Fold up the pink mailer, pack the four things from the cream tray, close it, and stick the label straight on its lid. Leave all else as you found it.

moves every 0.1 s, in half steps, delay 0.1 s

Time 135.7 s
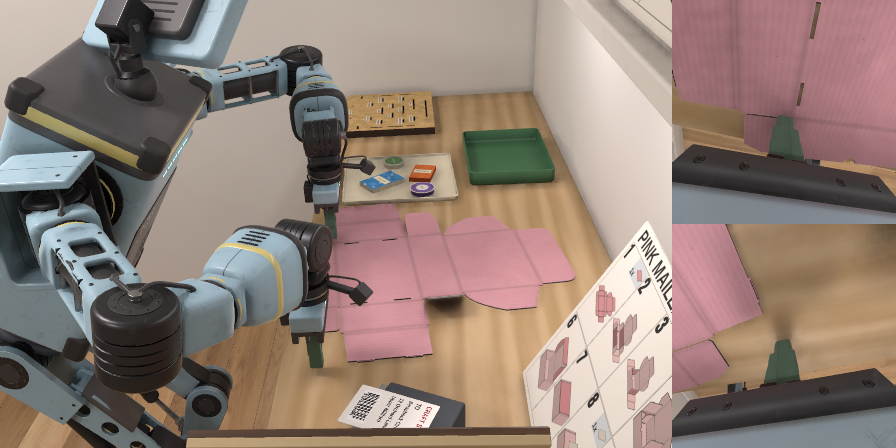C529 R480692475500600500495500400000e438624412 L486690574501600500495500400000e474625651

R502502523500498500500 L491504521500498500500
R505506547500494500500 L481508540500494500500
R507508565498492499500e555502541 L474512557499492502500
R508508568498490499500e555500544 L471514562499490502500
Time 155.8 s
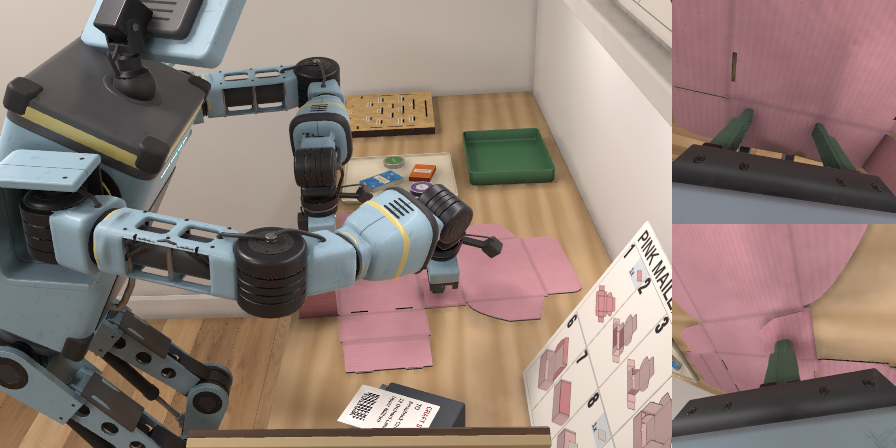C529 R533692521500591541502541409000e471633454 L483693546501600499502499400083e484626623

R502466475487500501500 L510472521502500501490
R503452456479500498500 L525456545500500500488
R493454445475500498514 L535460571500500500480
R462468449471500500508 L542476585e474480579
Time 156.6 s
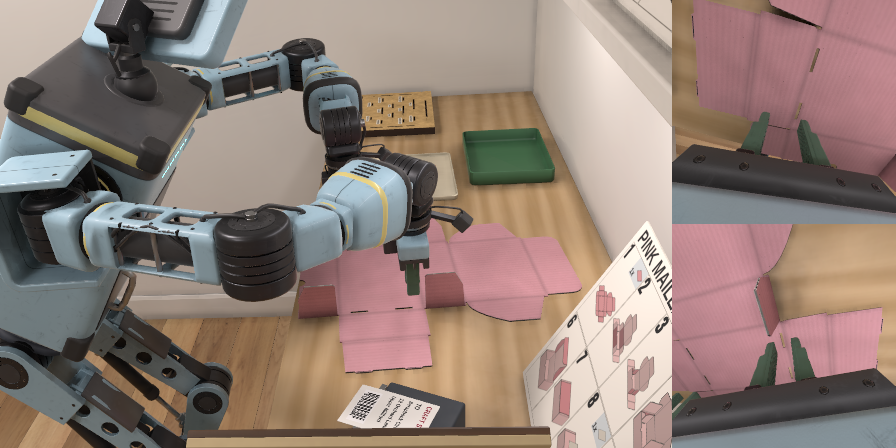C529 R517682512501600509502509400035e469619447 L498683574501600499502499400027e475620649

R428512565484500502540 L565498572502500501485
R424526560487500501530 L580502550e496498507
R425538551493500500500 L591508529500500500487e511502483
R439550539 L594514514e518504469
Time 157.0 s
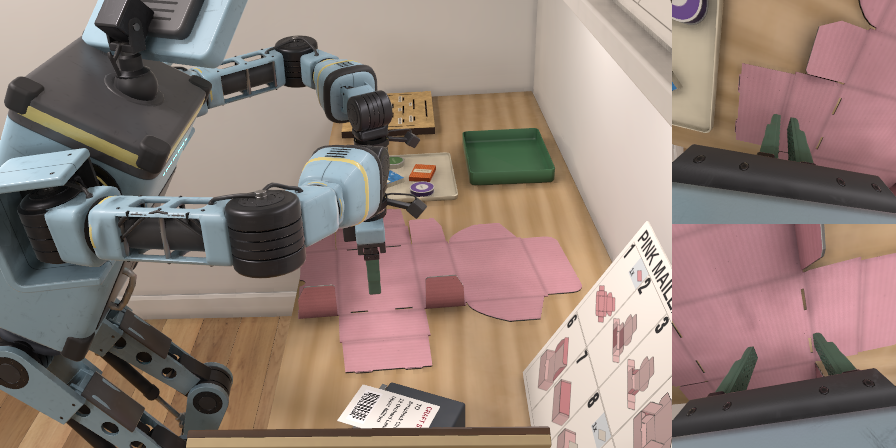C529 R501686525501600500502500400080e472618454 L515684586500600499502499400000e473621652

R457554525 L585520509501500498500
R480542513 L570524503
R491532503 L550532500
R500524500 L530518498
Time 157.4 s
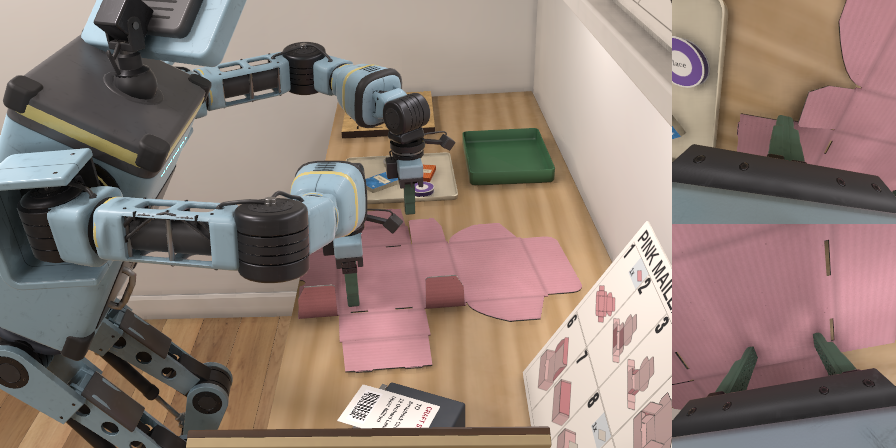C529 R495694528501600500502500400079e473622456 L529688587500600500502500400000e477623646

R500532500
hold
hold
hold
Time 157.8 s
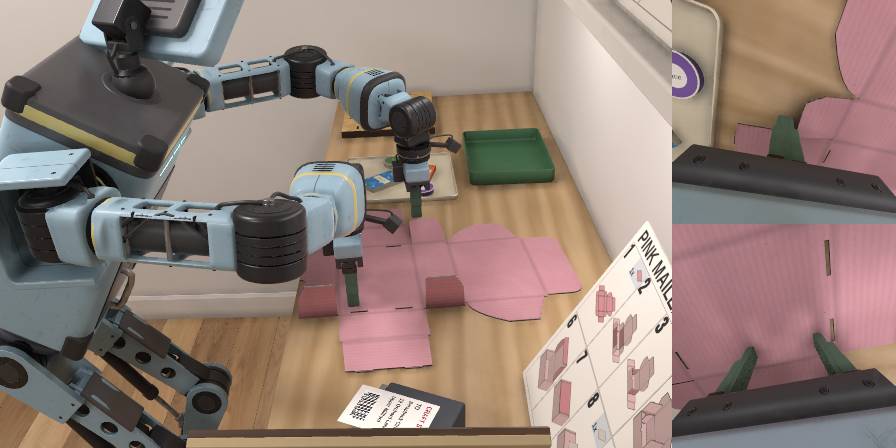C529 R495694528501600501502501400079e473622456 L531689587500600500502500400000e478624643

hold
hold
hold
R500532500 L504502501
L507504500
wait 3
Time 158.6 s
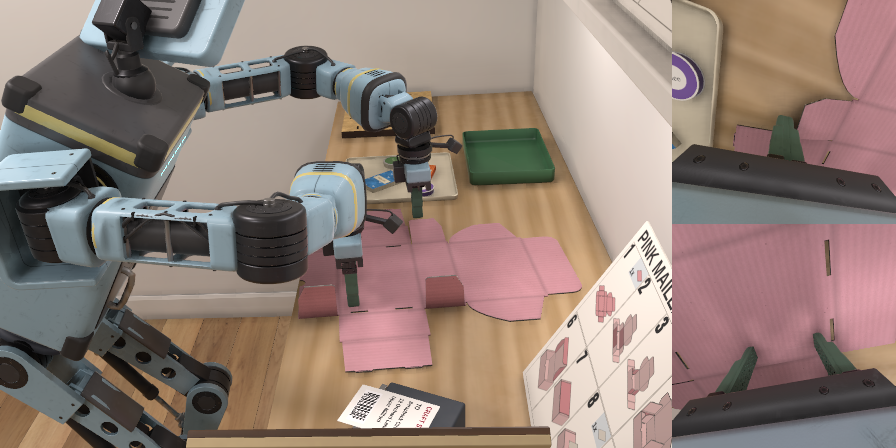C529 R495694528501600501502501400079e473622456 L531690587501600500502500400000e478624643

L510508492
L515512484
L512508482497502501500
L505496484493502500500
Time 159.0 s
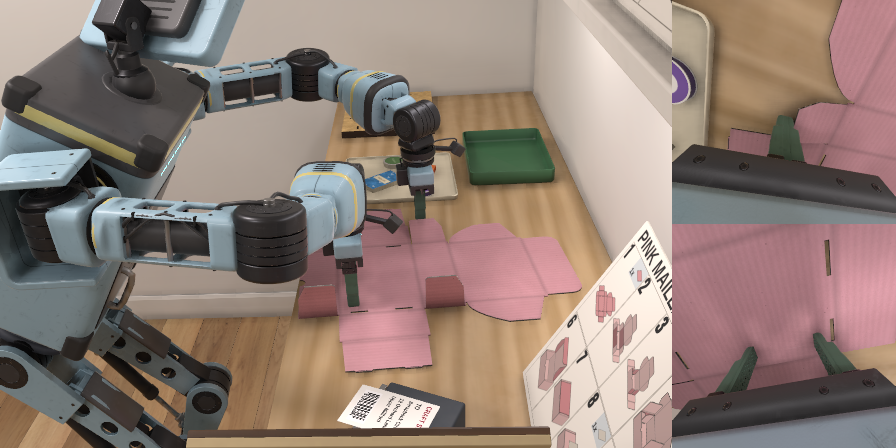C529 R495694528501600501502501400079e473622456 L533691584500600499502499400000e479625640

L503486485486500500500
L503480481481500500500
L504478476477500499500
L503480473472500498500
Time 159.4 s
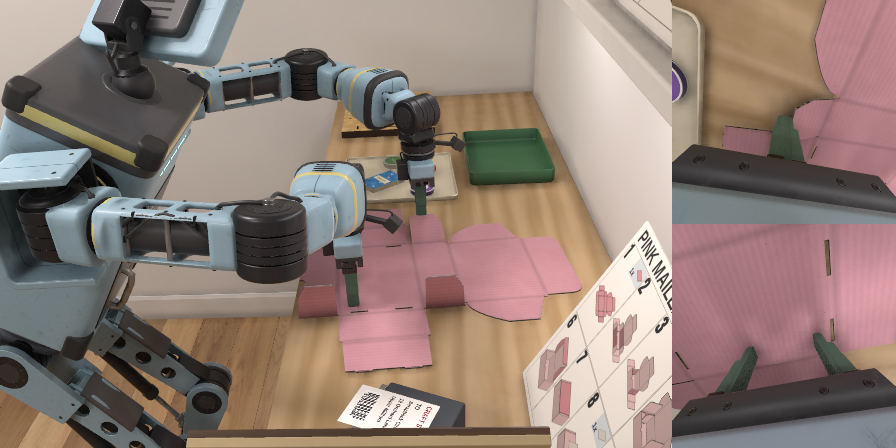C529 R495694528501600501502501400079e473622456 L533686581501599487502487401000e478625643

L503486471477500499500
L503490466481500500500
L503492459483500501500e503502495
L504492457486500500500e507500490
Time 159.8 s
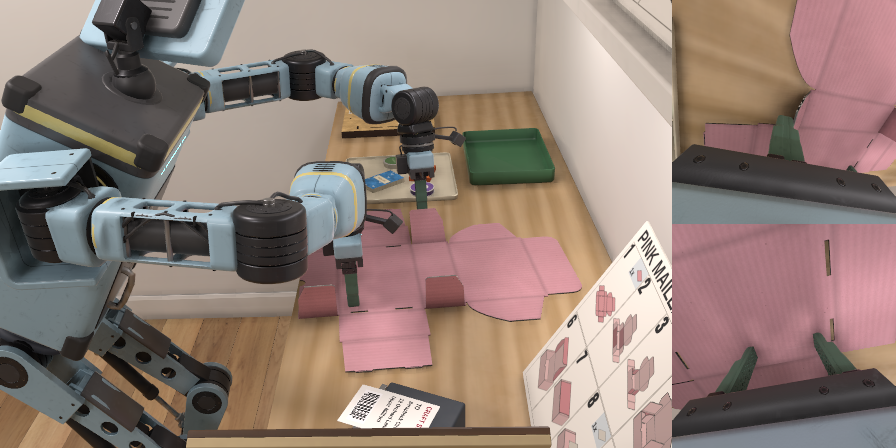C529 R495694528501600501502501400079e473622456 L533683575501596472502472404000e477626645

L505492453486500500500e507504486
L504494450486500500500e505510484
L505506448486500500500e509510479
L505520448486500500500e510516478
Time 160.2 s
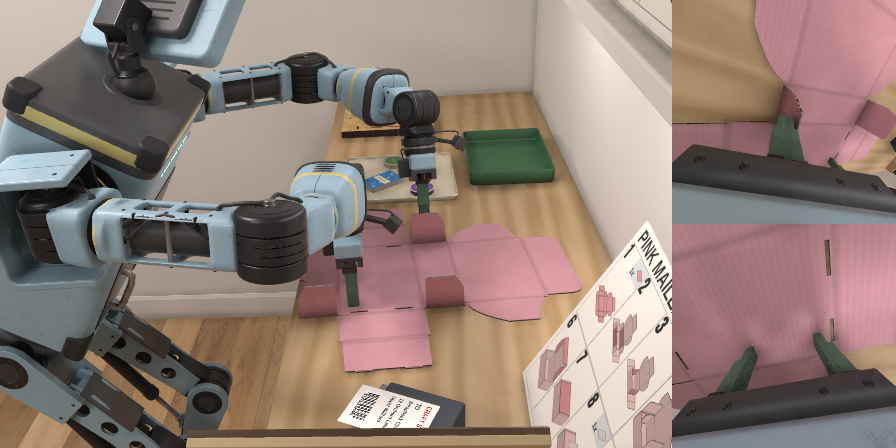C529 R495694528501600501502501400079e473622456 L533682564501593463502463407000e479628641

L505532456e508522477
L504538464
L504536476
L503530485
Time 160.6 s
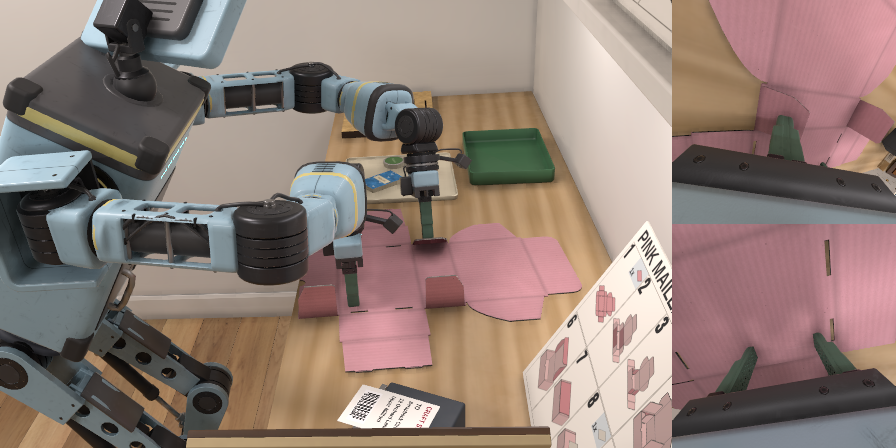C529 R495694528501600501502501400079e473622456 L533688556501591459502459409000e480632636

L503522492
L504512498
L503490509504500501500
L502466523512500501500
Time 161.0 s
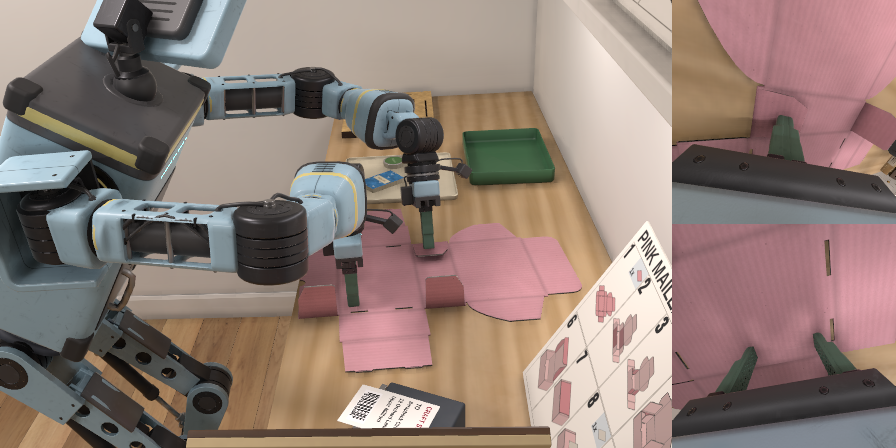C529 R495694528501600501502501400079e473622456 L533690556501592460502460408000e481633635

L503454543521500502500
L498456561526500500500
L478470574528500502500e486456536
L453484582525500502500e480464552
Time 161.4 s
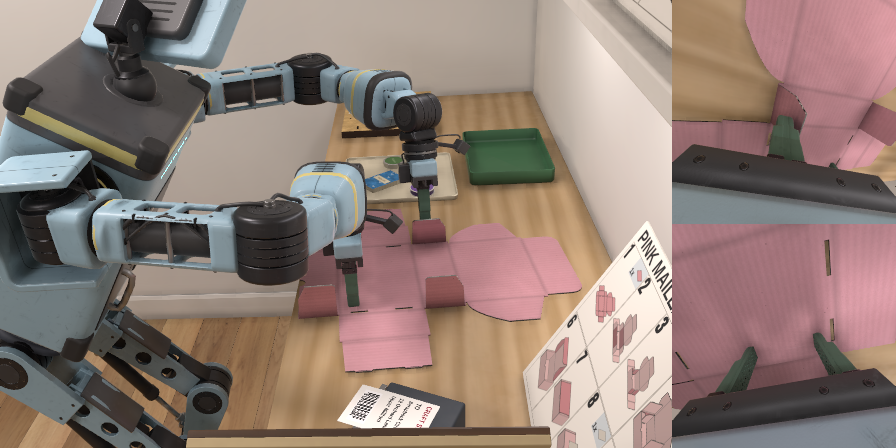C529 R495694528501600501502501400079e473622456 L531681568501597477502477403000e479624640

L429496571522500503500e472476561
L411504554518500502500e468484560
L405506535513500502500
L399512526511500502500
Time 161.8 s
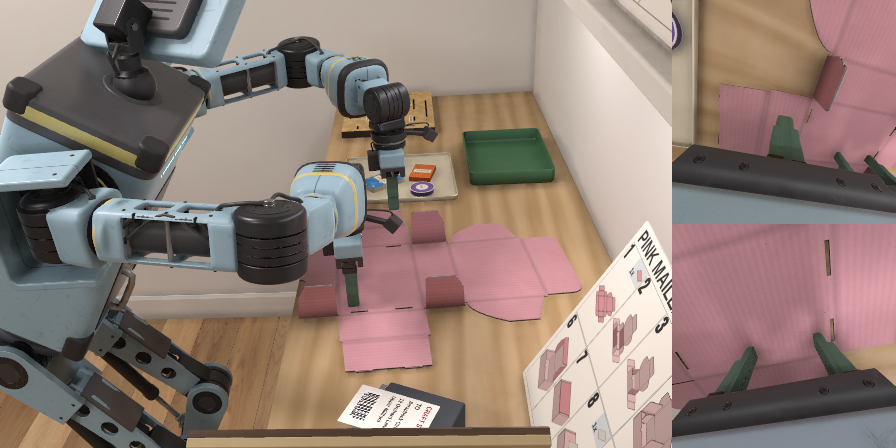C529 R495694528501600501502501400079e473622456 L513680580501600490502490400000e473620653

L398516524511500502500
L399516522509500501500
L404522518508500503500e477500531
L415528516508500503500e484502521
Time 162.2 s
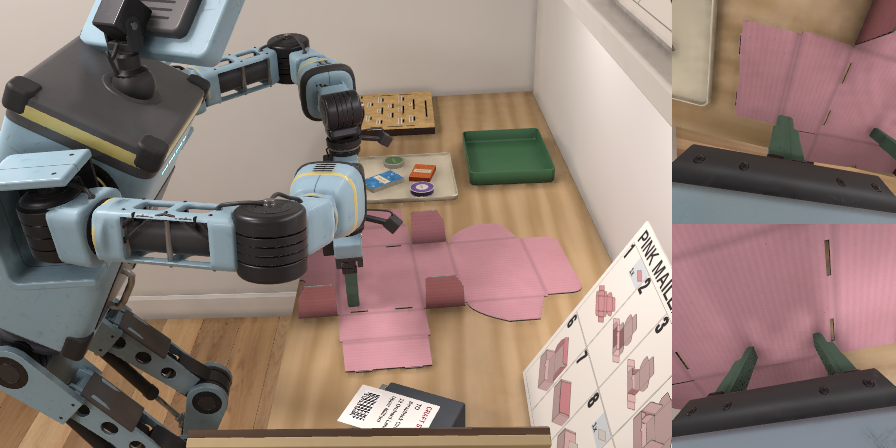C529 R495694528501600501502501400079e473622456 L491683585501600497502497400000e467620661

L438538510e491514511
L461542505e495518504
L482528502501500503500
L494512501
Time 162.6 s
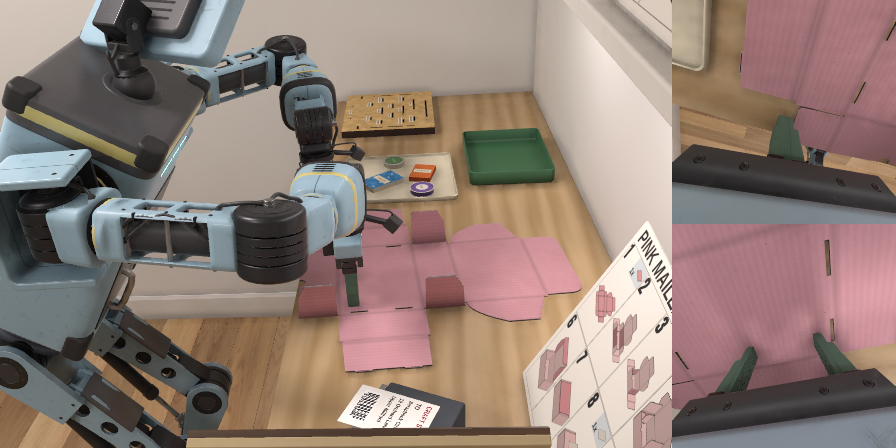C529 R495694528501600501502501400079e473622456 L481690587501600500502500400000e466623663

hold
hold
hold
L503510499
L504520498
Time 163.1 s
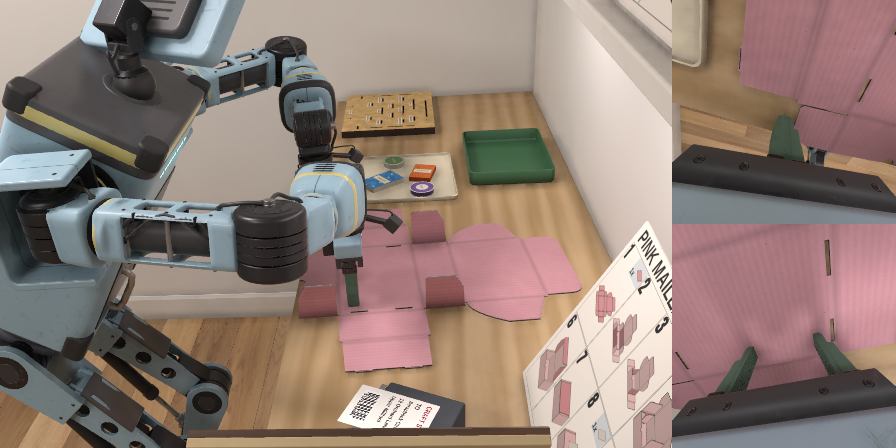C529 R495694528501600501502501400079e473622456 L481691587500600500502500400000e466623662

L502522497
L502518497
hold
hold
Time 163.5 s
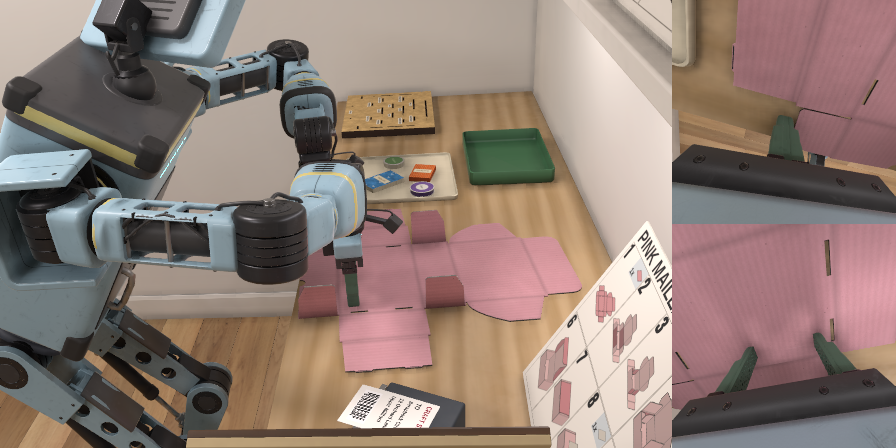C529 R495694528501600501502501400079e473622456 L481694586500600500502500400000e466625662

L503504492
L504502486
L505502482500500500500
L505502482
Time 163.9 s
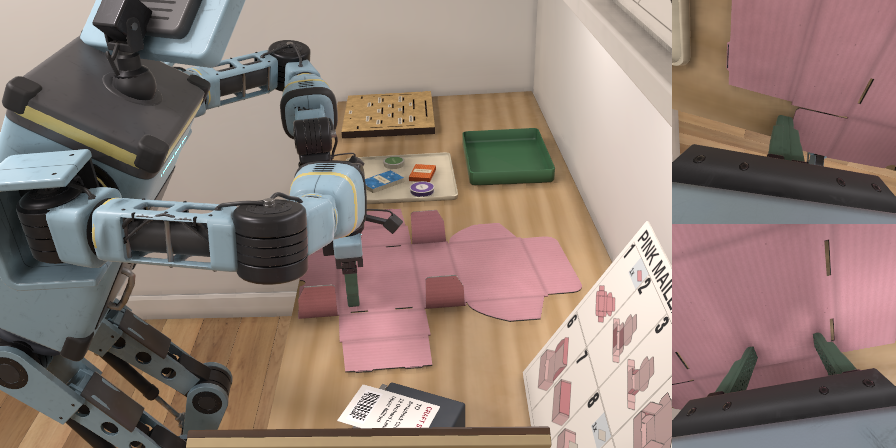C529 R495694528501600501502500400079e473622456 L481694584500600500502500400000e468625660

L504500483
L504498483
L503494485
L503490485
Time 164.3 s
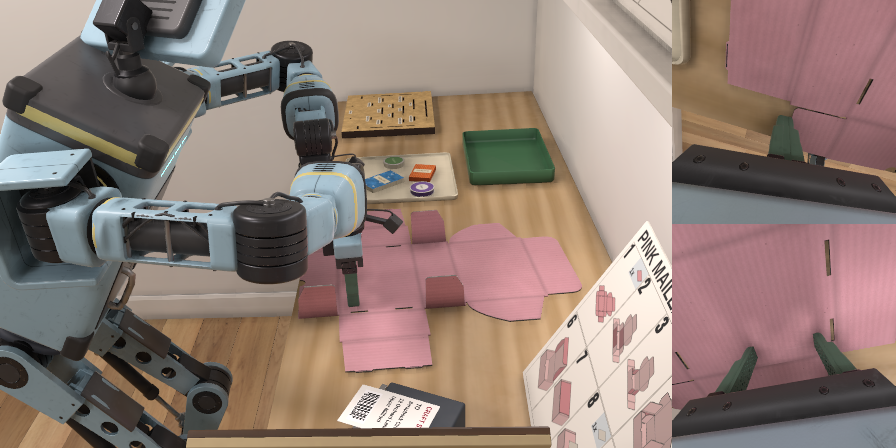C529 R495694528501600500502500400079e473622456 L481693584500600502502502400000e469625659

L504484483493500500500
L505480482488500499500
L504478479481502500500
L504476479475500498500
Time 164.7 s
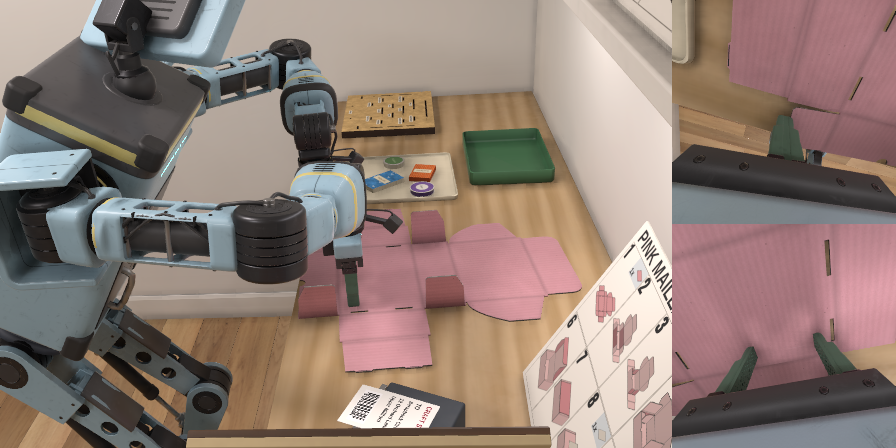C529 R495694528501600501502501400079e473622456 L481689582500600496502496400000e467624660

L503478481474500500500
L502480482471500500500
L503482481476500501500
L504484476483500501500
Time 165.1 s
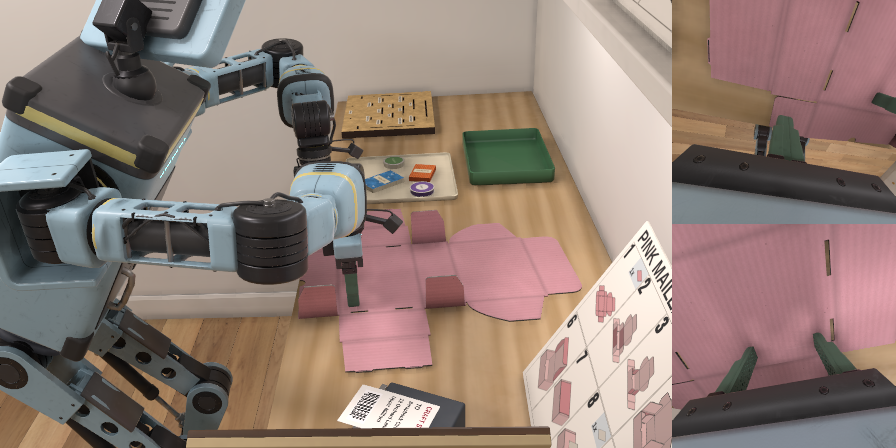C529 R495694528501600501502501400079e473622456 L481684578501597477502477403000e462625666

L504488469486500500500
L504490462486500500500e509498489
L504492454486500500500e515498484
L506496451486500500500
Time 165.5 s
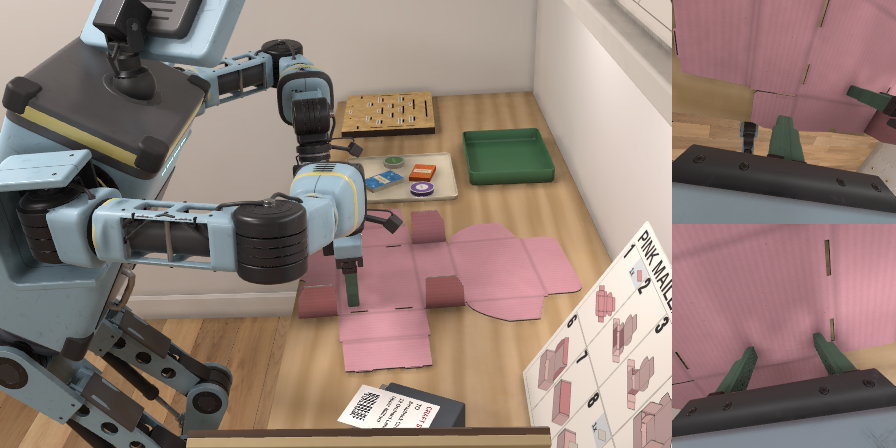C529 R495694528501600501502501400079e473622456 L481682570501595467502467405000e464625664

L505504448486500500500
L505516448487500498500
L505530456
L505538467497500501500
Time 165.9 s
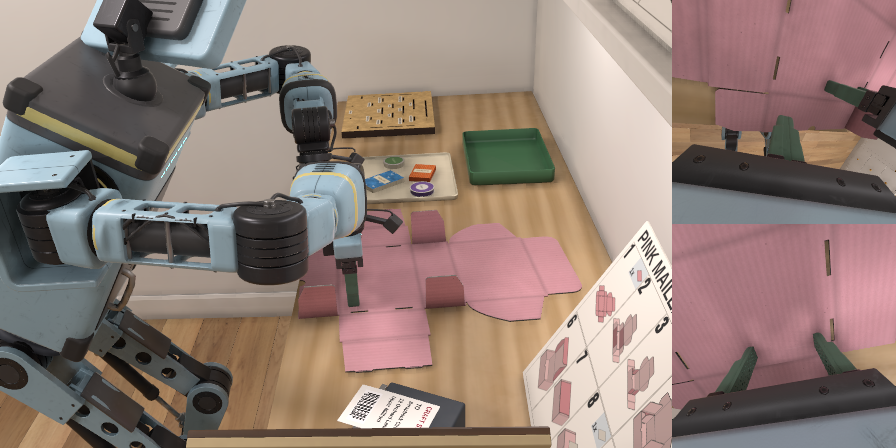C529 R495694528501600501502501400079e473622456 L482684559502591460502460409000e469628658

L504536476
L503528485
L503520492
hold
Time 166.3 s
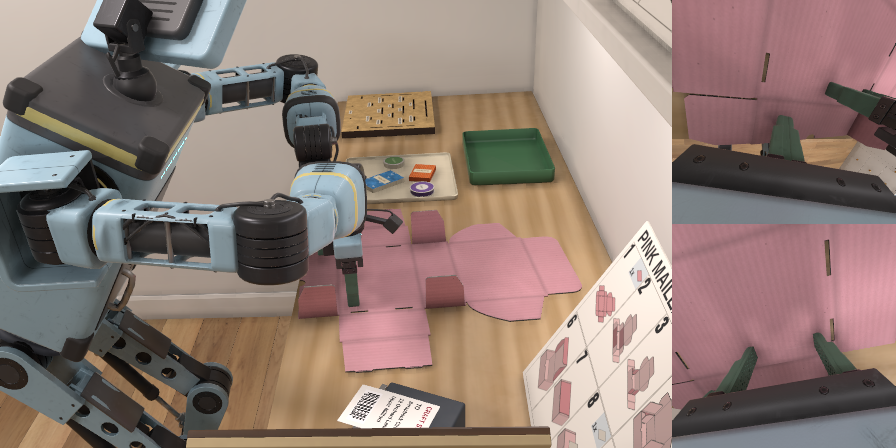C529 R495694528501600501502501400079e473622456 L482690555501591459502459409000e471632655

L503488509504500501500
L503464524512500501500e502462501
L501454542521500502500
L501456553523500501500
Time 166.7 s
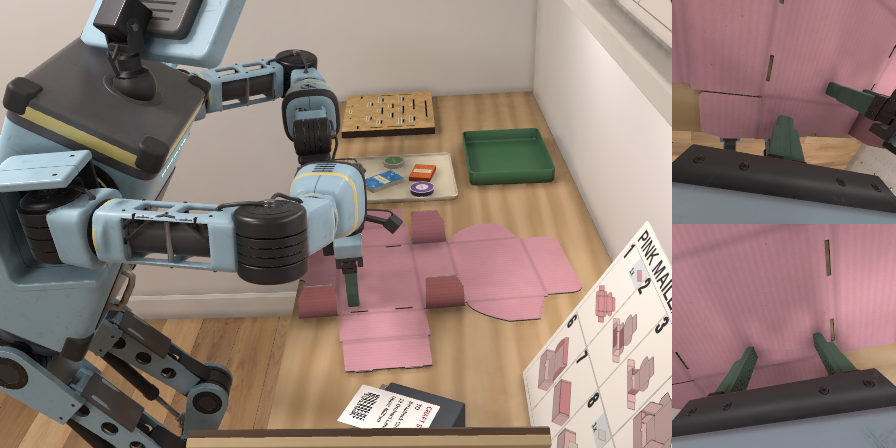C529 R495694528501600501502501400079e473622456 L482684560501594467502467406000e471626655

L501474539516500501500
hold
hold
hold
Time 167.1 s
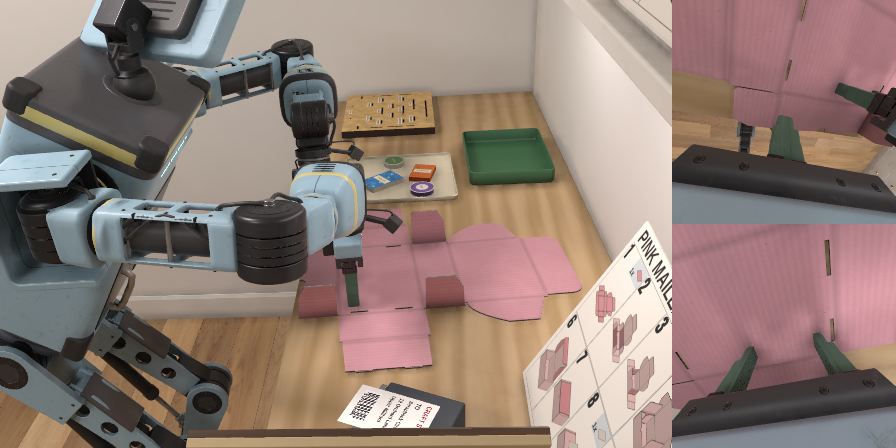C529 R495694528501600501502501400079e473622456 L481681565501596473502473404000e470623657

hold
L502508533510500499500
L502518566521500502500
L501528585527500503500
L500536587528500502500e480494523
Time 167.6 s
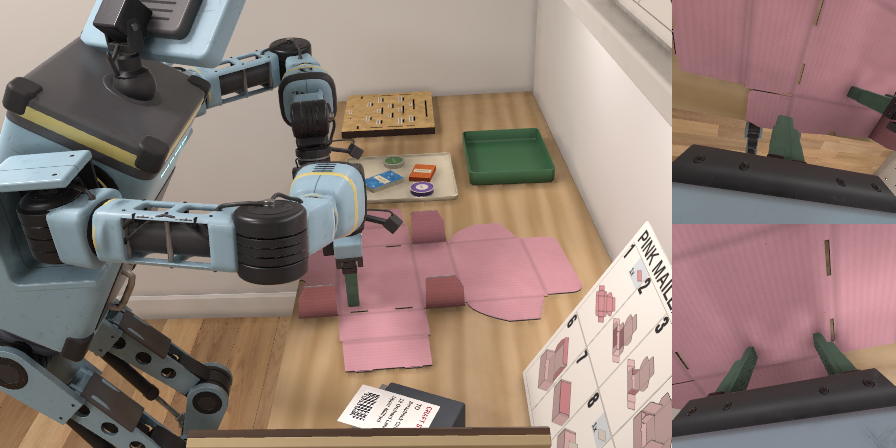C529 R495694528501600501502501400079e473622456 L481683574501599483502483401000e467623661

L500546565524500499500
L502552537519500500500
L503540514
L504518498504500501500
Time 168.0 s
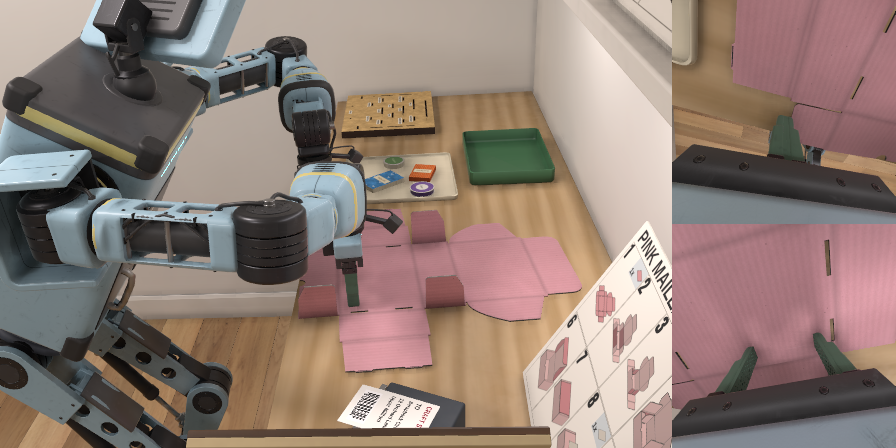C529 R495694528501600501502501400079e473622456 L481693586500600499502499400000e466624662

L502506489
L503504488
L503504488
L503504488
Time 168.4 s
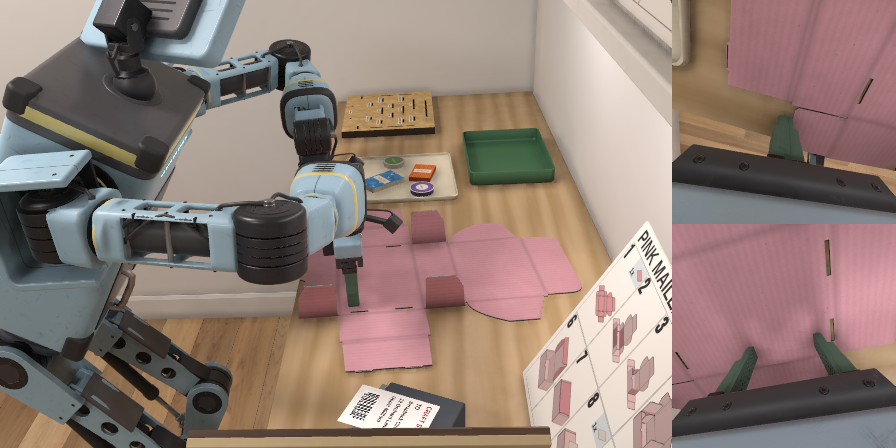C529 R495694528501600501502500400079e473622456 L481694584501600500502500400000e468625660

L503504488
L503504488
hold
hold
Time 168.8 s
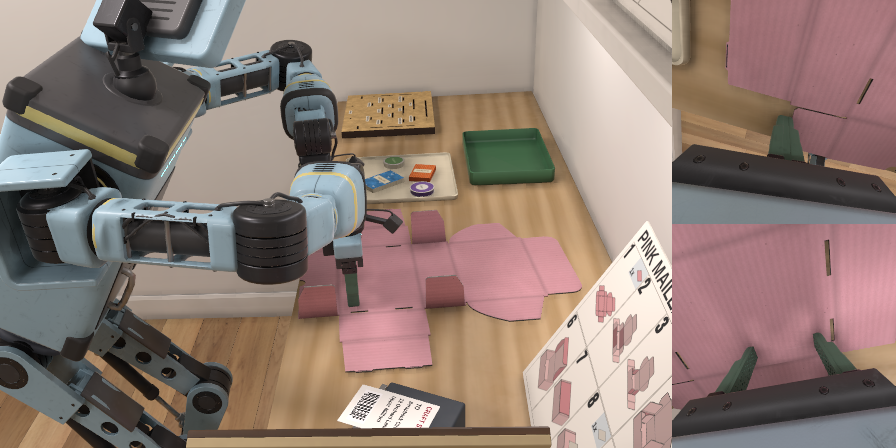C529 R495694528501600501502500400079e473622456 L481694584501600502502502400000e468625659

L503502488488500499500
L503502488481500500500
L503500488477500499500
L503500488476500501500
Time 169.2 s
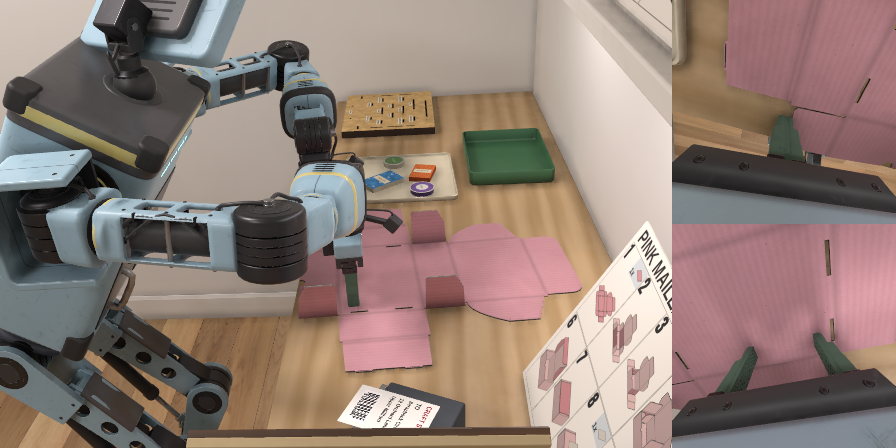C529 R495694528501600501502500400079e473622456 L481694584501600493502493400000e465626663

L503498488476500501500
L503496488477500499500
L503490488482500498500
L503488488488500499500
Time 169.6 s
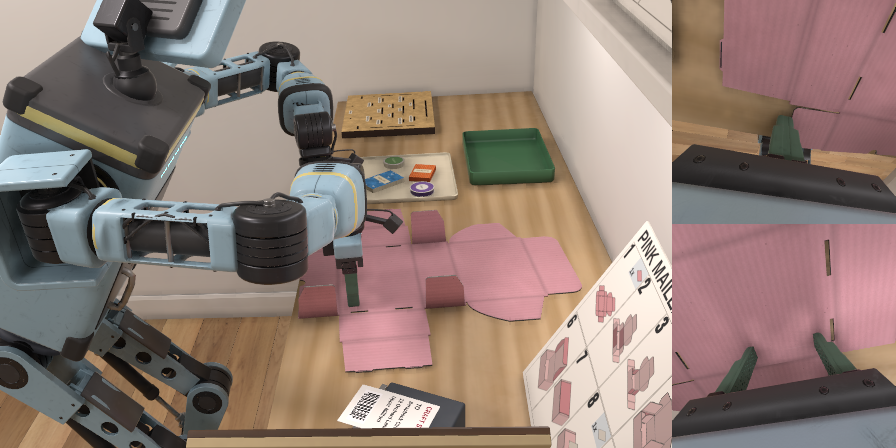C529 R495694528501600501502500400079e473622456 L481693584501598481502480402000e460627669

L503492488
hold
L502500489496502499500
hold
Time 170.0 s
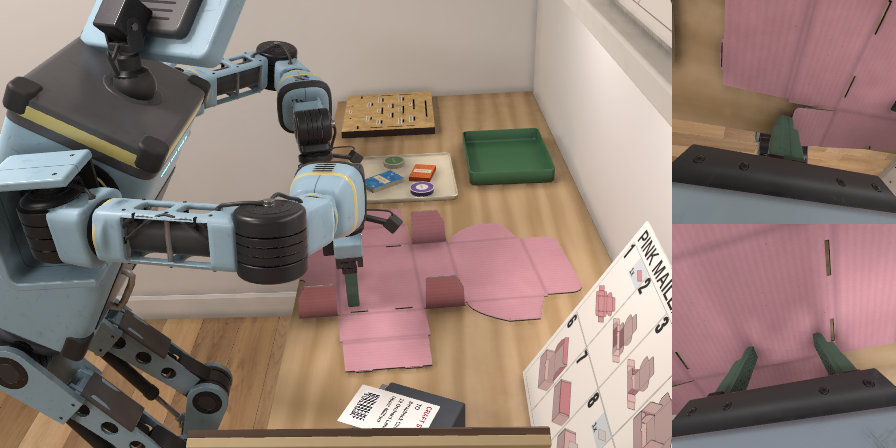C529 R495694528501600501502500400079e473622456 L481691584501598479502479402000e459627669

L502500489
hold
L503498488
L503494485493500500500
L502488482488500499500
L503484478
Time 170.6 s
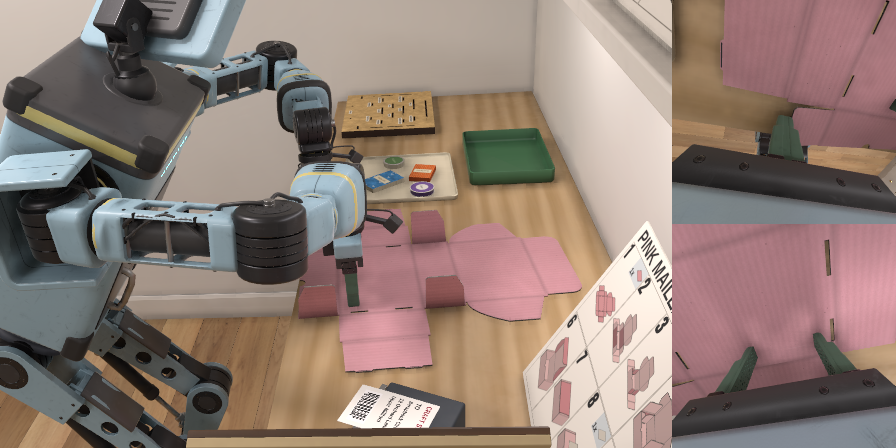C529 R495694528501600500502500400079e473622456 L481690584501597478503478403000e458626670

L502482475
L504480469493502500500
L503482466490502501500e511488491
L504486462490500501500e514494486
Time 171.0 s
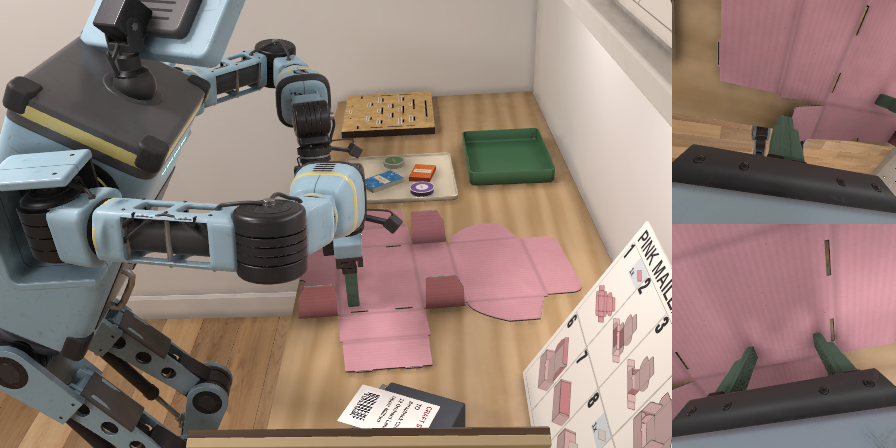C529 R495694528501600500502500400079e473622456 L481685581501597475502475403000e459624669

L504492457490500501500e518500481
L505494460493500500500
L505488463493500500500
L504490457491500499500
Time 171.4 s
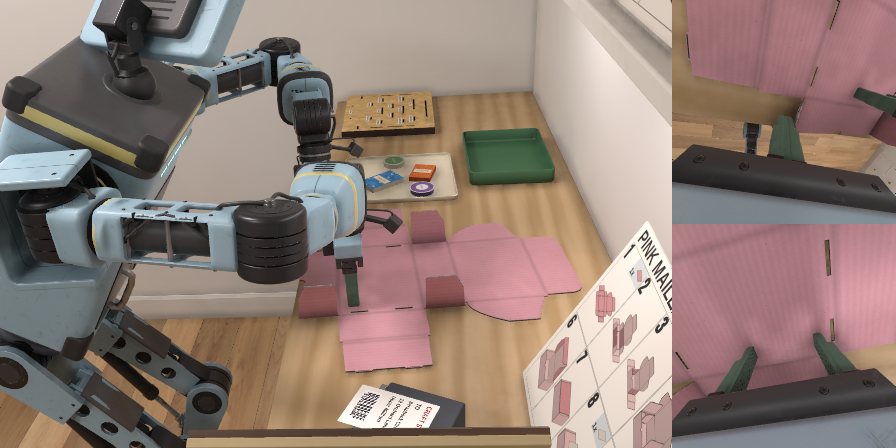C529 R495694528501600501502501400079e473622456 L481683573501595470502470405000e463624665

L506494451487500498500
L505504448486500500500
L505516448486500500500
L505530456
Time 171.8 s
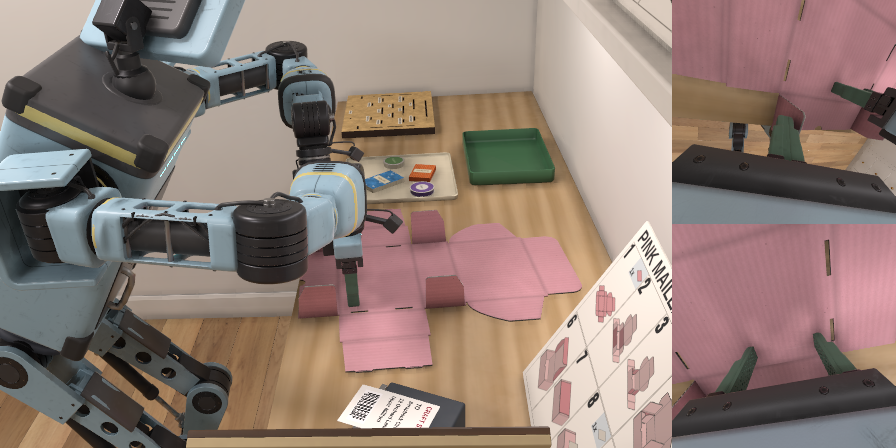C529 R495694528501600501502501400079e473622456 L482682563501592462502462408000e468627660

L503540466e520516473
L504536476
L503528485
L504520491
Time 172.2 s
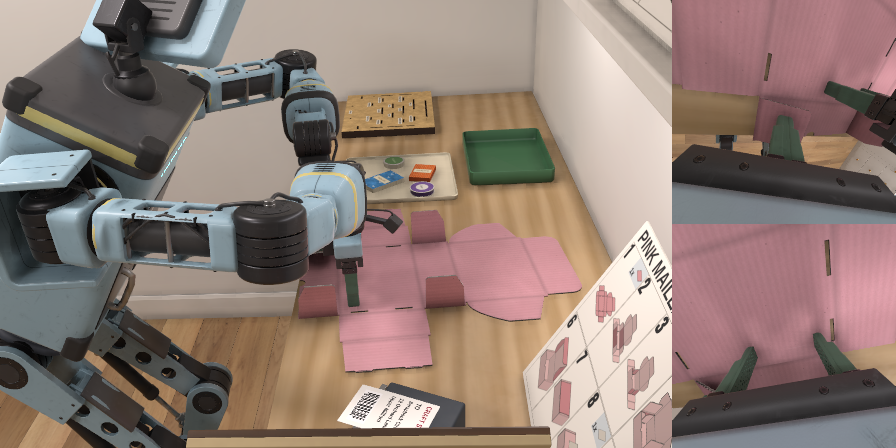C529 R495694528501600501502501400079e473622456 L482689556501591459502459409000e471630655

L504512498
L503488509504500501500
L502466526512500501500
L501454542519500500500
